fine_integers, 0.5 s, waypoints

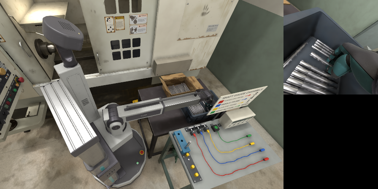R 831 -340 8, -6 3 -100, 88 -48 -6, 8, tips 14 33 121, 25 56 121, 5 57 121, -8 28 66, -17 30 57. Base. Camera -136 -484 1020, 43 48 -76, 77 -64 3
83129,-34012,833,-26504,-15772,466,809,1434,3318,12124,2453,5554,12132,517,5701,12147,-784,2846,6631,-1678,3039,5740,0,0,0

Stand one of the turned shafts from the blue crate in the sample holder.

83468,-33751,899,-28461,-11783,416,0,1793,5693,11037,2131,4325,11665,500,4778,11713,-782,2865,6262,-1640,3046,5749,20,-1,-1
